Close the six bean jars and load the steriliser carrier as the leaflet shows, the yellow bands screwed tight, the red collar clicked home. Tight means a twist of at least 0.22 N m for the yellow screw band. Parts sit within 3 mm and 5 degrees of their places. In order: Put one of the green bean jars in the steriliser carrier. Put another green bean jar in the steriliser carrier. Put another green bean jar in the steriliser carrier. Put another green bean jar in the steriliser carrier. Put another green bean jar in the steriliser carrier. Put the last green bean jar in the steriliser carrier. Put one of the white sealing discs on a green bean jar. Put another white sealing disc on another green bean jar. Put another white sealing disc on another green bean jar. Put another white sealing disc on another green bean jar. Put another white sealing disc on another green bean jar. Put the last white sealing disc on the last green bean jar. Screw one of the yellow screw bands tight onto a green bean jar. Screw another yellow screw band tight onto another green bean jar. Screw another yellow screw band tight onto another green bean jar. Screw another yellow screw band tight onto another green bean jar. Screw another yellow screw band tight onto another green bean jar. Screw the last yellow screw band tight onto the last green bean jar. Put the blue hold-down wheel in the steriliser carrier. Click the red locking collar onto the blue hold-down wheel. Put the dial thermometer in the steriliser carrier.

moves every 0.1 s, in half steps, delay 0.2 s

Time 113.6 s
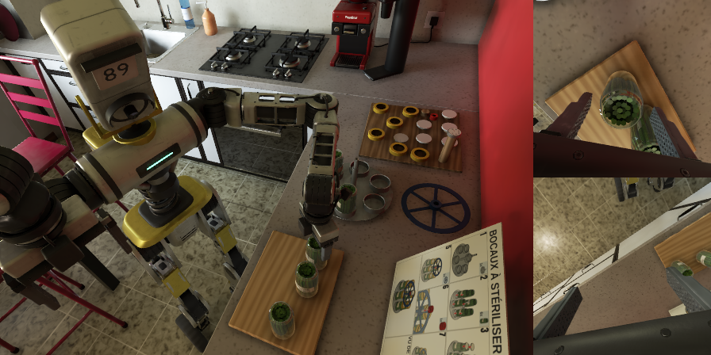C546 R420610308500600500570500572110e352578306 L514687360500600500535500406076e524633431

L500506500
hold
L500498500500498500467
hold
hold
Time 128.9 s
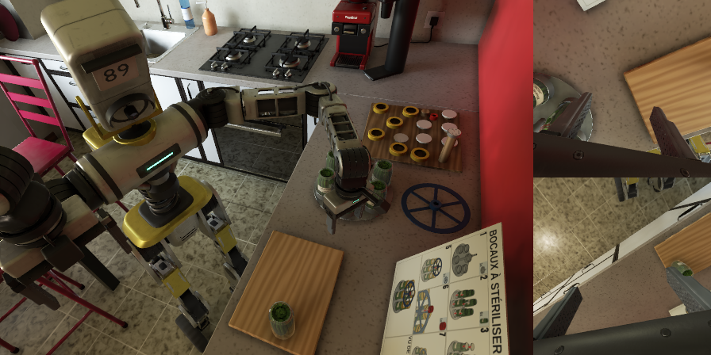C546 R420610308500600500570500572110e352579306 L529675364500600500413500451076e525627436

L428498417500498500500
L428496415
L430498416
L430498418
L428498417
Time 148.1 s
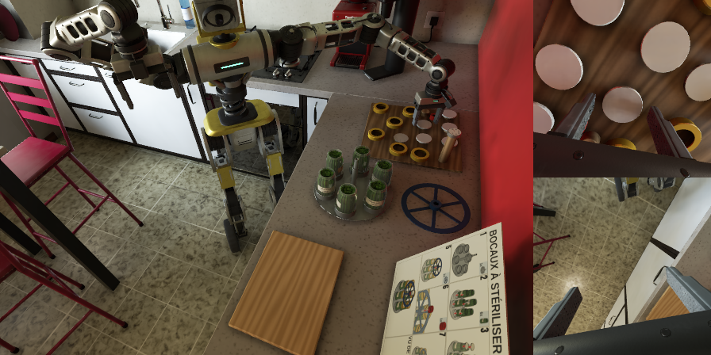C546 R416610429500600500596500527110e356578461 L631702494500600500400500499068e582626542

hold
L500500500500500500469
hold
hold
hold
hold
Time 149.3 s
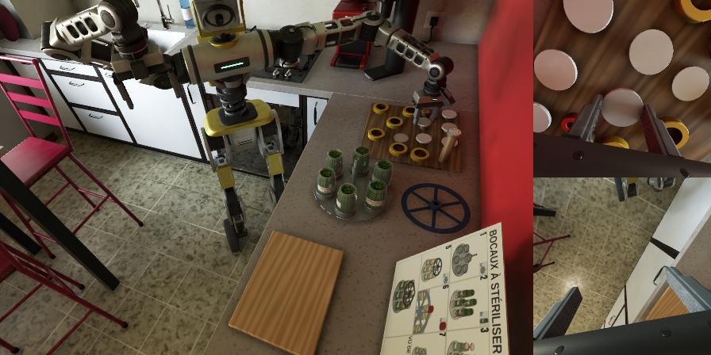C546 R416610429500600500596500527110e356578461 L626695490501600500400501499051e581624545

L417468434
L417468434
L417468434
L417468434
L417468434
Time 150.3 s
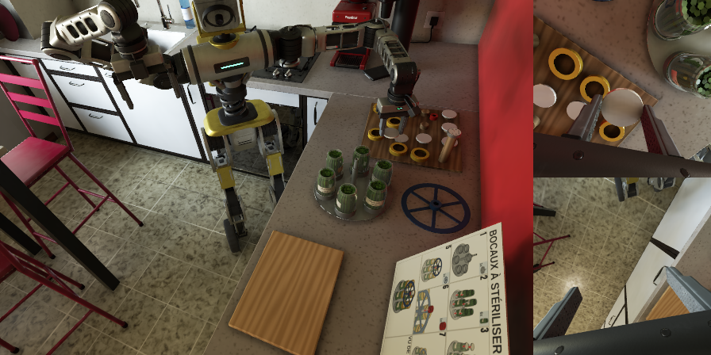C546 R416610429500600500596500527110e356578461 L582678455501600500400501498051e583627527

L417494434
L426500442e489502431
L441500453
L467500474
L489500491
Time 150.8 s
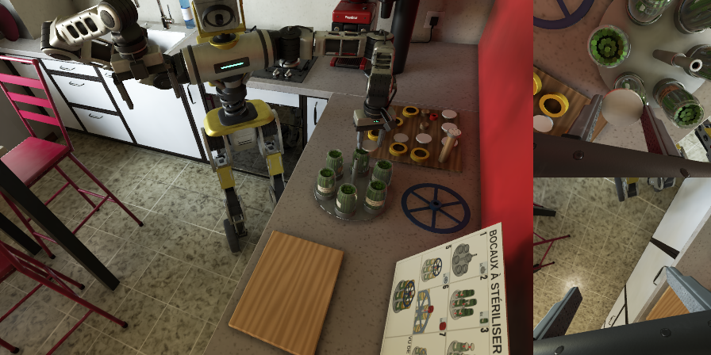C546 R416610428500600500596500527110e356578461 L561676439501600500400501499051e581628509

hold
hold
L501514520
L500528537
L502530533
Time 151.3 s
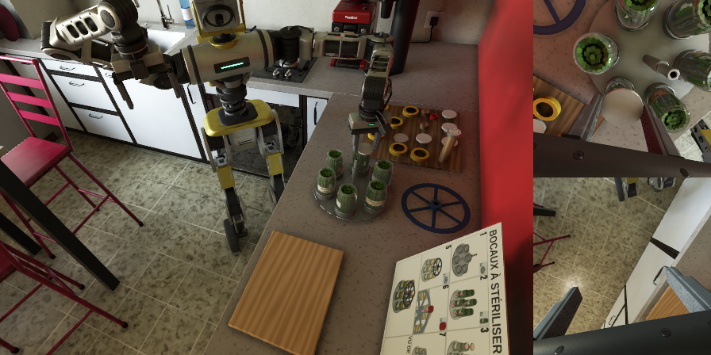C546 R416610428500600500596500527110e356578461 L560677440500600500400500499051e581628509

L501522518
L500518506502500501500
L499514502
L500510500
hold
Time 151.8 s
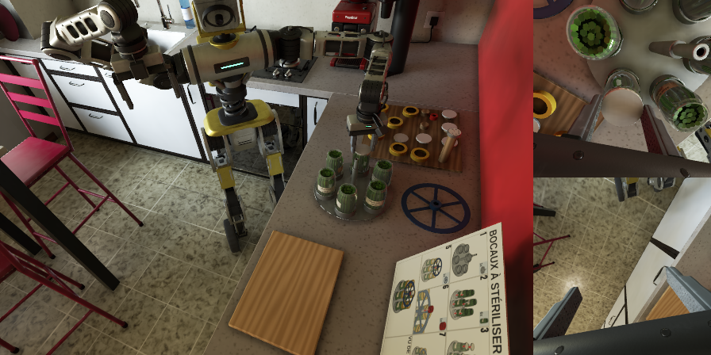C546 R416610428500600500596500527110e356578461 L560683444500600500400500498051e582630513

hold
hold
L500504500499500502516
hold
L502502501
hold
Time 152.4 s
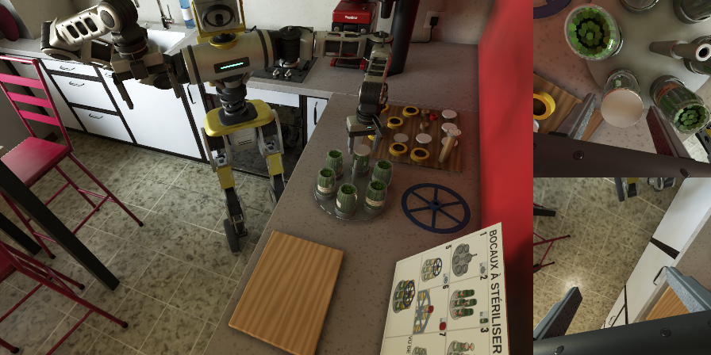C546 R416610429500600500596500527110e356578461 L561683444500600500400500499067e582630513

L504486501500498500500
L509462504500496500500
L531454515501488498500
L562470529499476497500
L588490540497468497500
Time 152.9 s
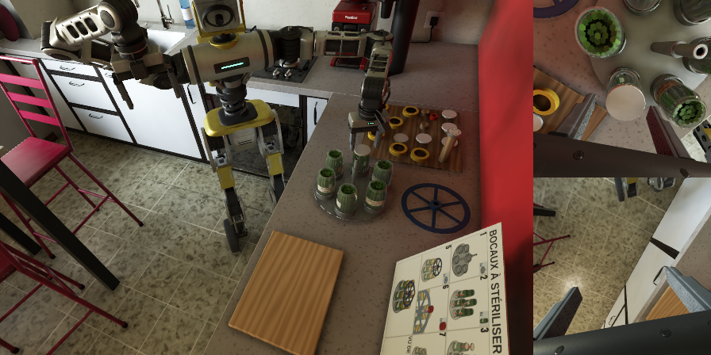C546 R416610428500600500596500527110e356578461 L563677446500600500400500494067e583628515

L601502545497464497500
L602508545500462496500
L601516545498462495500
L599524544497462497500
L600526547497462497500
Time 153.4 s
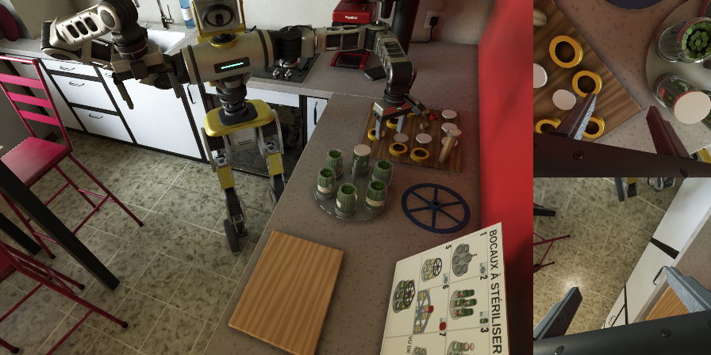C546 R416610428500600500596500527110e356578461 L591679458504600498409503459067e583627530

L600526547497462497500
L599526544496462494500
L599526544496462494500
L600526547495462496500
L599524544494464498500
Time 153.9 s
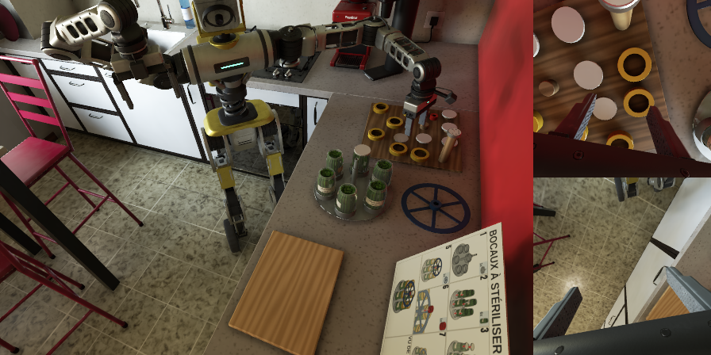C546 R416610429500600500596500527110e356578461 L615685469508600497426504433067e583626537

L599526544495464496500
L598526541495462496500
L599526544495462496500
L590522538495466496500e503512456
L577520533494472498500e500512446
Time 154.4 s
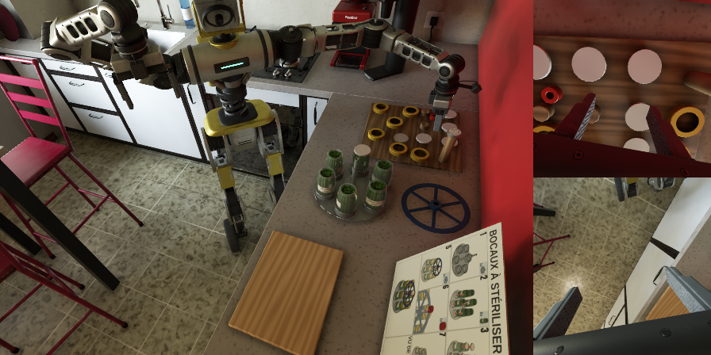C546 R416610429500600500596500527110e356578461 L642692482511599496454502411067e583628533

L552512521496482499500e501510449
L522506509499492497500
L505500498
L501500498
hold
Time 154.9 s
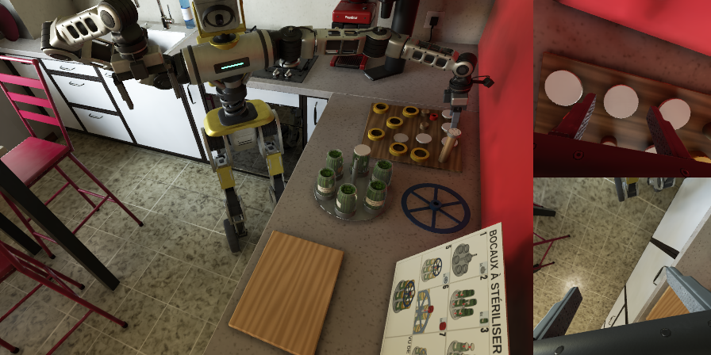C546 R416610429500600500596500527110e356578461 L653695487513599495467500405067e583630524

hold
hold
L498518499
L498538499
L500540500
L500528500
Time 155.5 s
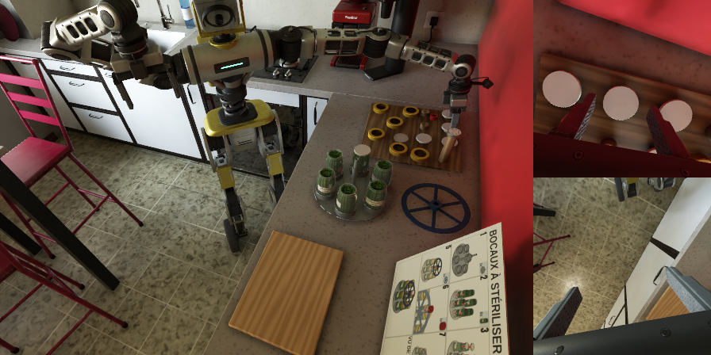C546 R416610429500600500596500527110e356578461 L653699487513599495467500406067e583632523

L500514500
L500504500
hold
L500500500500500500471
hold
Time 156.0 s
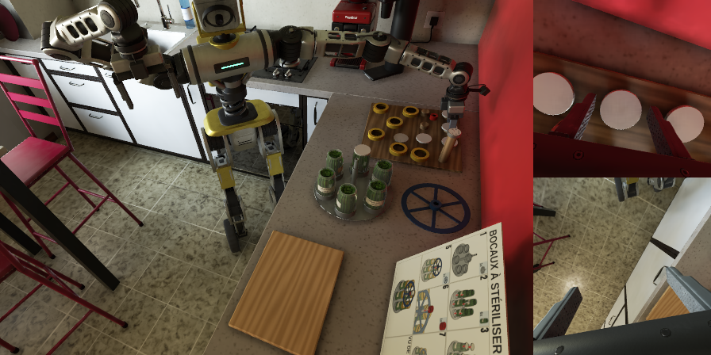C546 R416610429500600500596500527110e356578461 L653702487513599495467500406067e583633522

L500500500
hold
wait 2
L492468493500502500500
L480436481502506501500
L463420464501512503500
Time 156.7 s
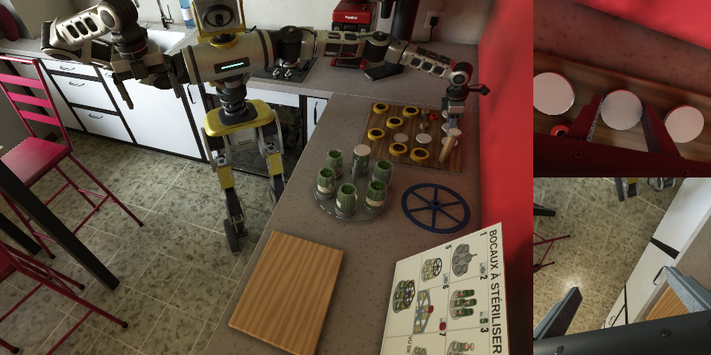C546 R416610428500600500596500527110e356578461 L652698485513599495466500406051e583632523

L447422449501518503500
L440424441499520502500
L440424441500520500500
L438426439501520503500
L435432435501522503500
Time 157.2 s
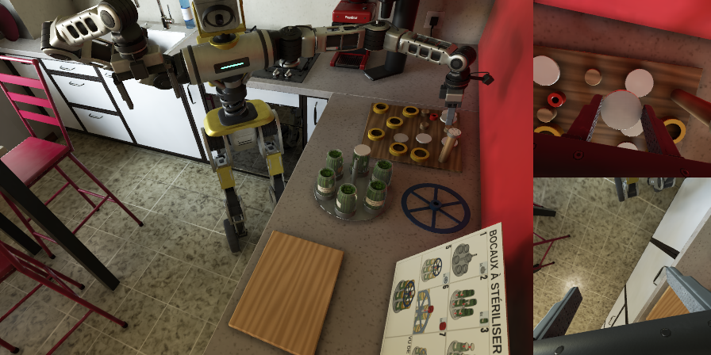C546 R416610429500600500596500527110e356578461 L639679473512599494453500412051e583626529

L430454429499524502500
L423476424500526500500
Re501500498 L419496422502528501500e499494465
L418504420501530503500
L418508420499528502500
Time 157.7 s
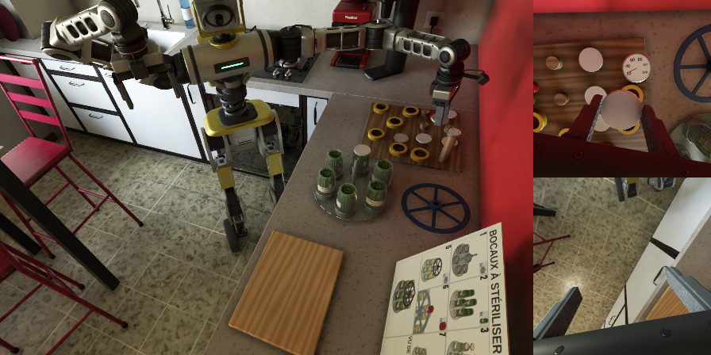C546 R416610429500600500596500527110e356578461 L620669454510599492434501425051e583625523

L416512419499528502500
L418512420499528502500
L418510420497528501500
L418510420498528499500
L418510420498528499500
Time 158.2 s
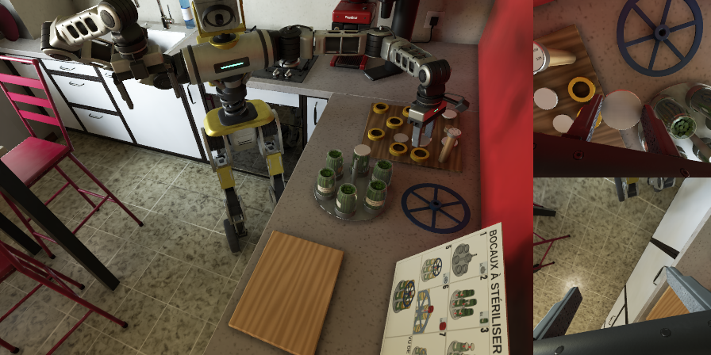C546 R416610429500600500596500527110e356578461 L598671433506599490417500445051e581626509

L418510420500528500500e474500431
L418510420498528499500e469500427
L418510420498528499500e464498429
L421512423498526499500
L431508431498522499500
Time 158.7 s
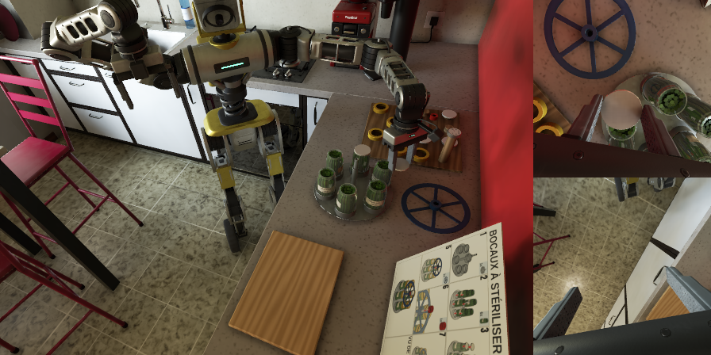C546 R416610429500600500596500527110e356578461 L576674411504599488405500468051e574627490

L444506445498518499500
L469504470498512499500
hold
L502500501
hold
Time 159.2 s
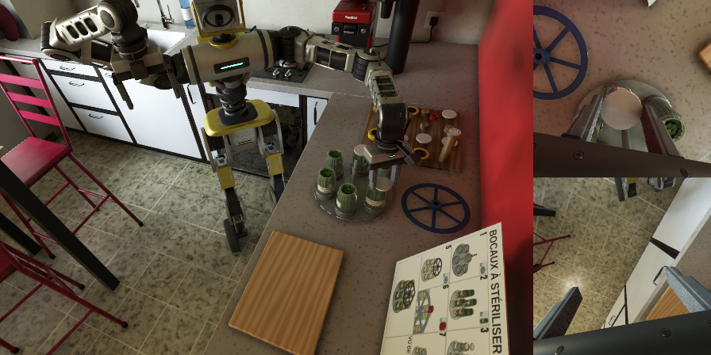C546 R416610428500600500596500527110e356578461 L565676400503599486402500481051e566627479

L499502502
L496514516
L495526528
L497526525
L497520514
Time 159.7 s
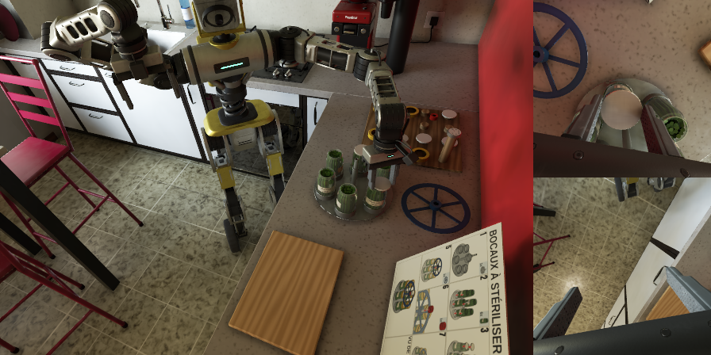C546 R416610429500600500596500527110e356578461 L564679404503599486402500481051e569629482

L498516506
L499514502
L500510500
hold
hold
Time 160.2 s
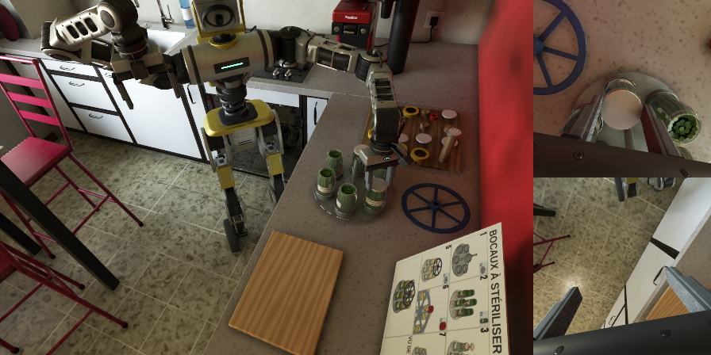C546 R416610429500600500596500527110e356578461 L564682405503599486402500481051e570630484

L500502500499500502516
hold
hold
hold
L500496500
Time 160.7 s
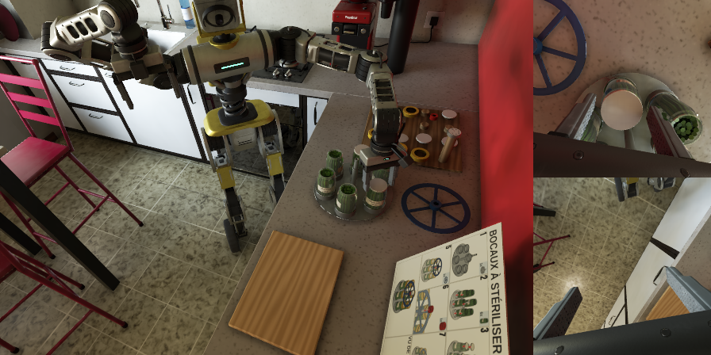C546 R416610429500600500596500527110e356578461 L564683405502599486402500481067e570631484

L505474504
L517454511500498500500
L542456530500494500500
L566470550502492501500
L582484563502490501500e534486559
L588488566500490500500
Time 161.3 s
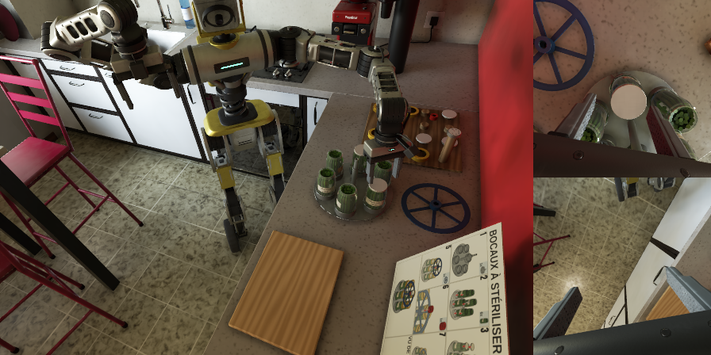C546 R416610428500600500596500527110e356578461 L570675409503599486402500478067e574628490

L588488566500490500500
L588488566500488500500
L587488567501488498500
L587490567503488499500
L588490566502490501500
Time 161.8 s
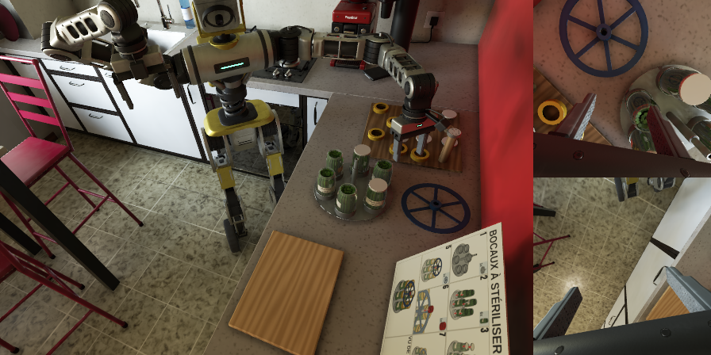C546 R416610429500600500596500527110e356578461 L593671427504599486405499469067e581626506

L588490566500490500500
L587492567500488500500
L587494567500488500500
L588496566501490498500e506492524
L588500566501490498500e502492516
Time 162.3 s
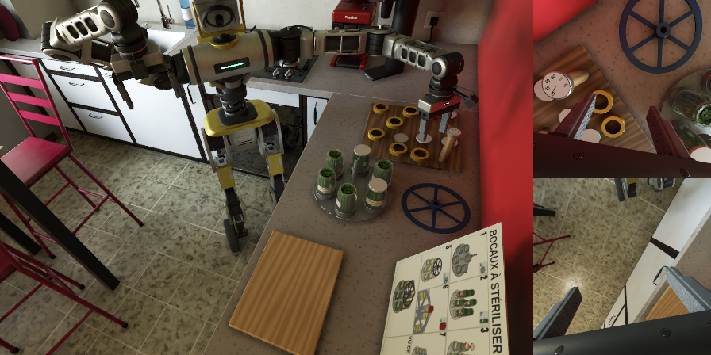C546 R416610429500600500596500527110e356578461 L616669444505599487409499459067e583625517

L590500566500488500500e499494504
L586502565500488500500e497496492
L575502556501490498500e495494485
L558504543501494498500
L534502522501496498500
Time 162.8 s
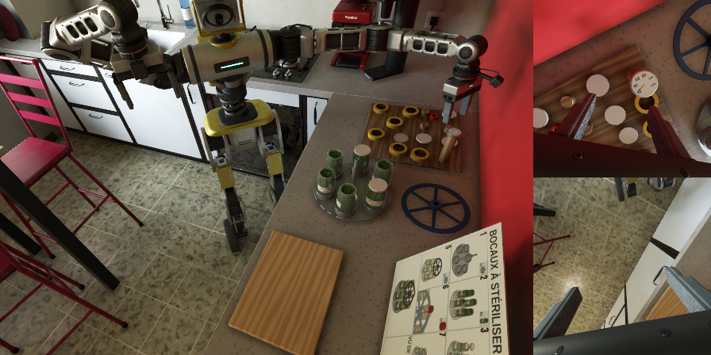C546 R416610429500600500596500527110e356578461 L641669463506599488413499450067e583624516

hold
hold
L500500500
L500504500
L500526500500502500500
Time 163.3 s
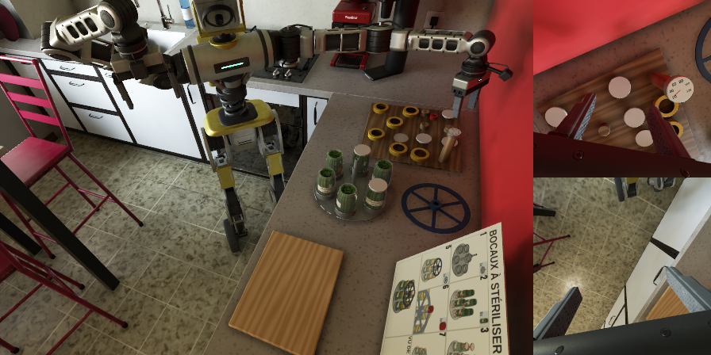C546 R416610429500600500596500527110e356578461 L645669466507599488414500449067e582623514

L500550500500506500500
L500566500500508500500
L500574500500508500500
L500576500498506499500
L498576499498506499500
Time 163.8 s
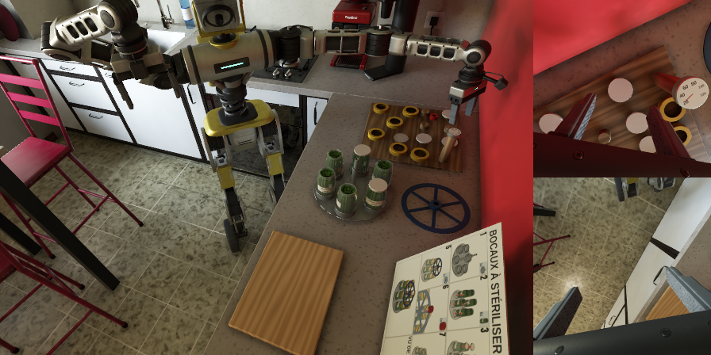C546 R416610429500600500596500527110e356578461 L645680466506599488412500452067e582628514

L498572499500506500500
L500564500
L502548501
L500534500
L500518500
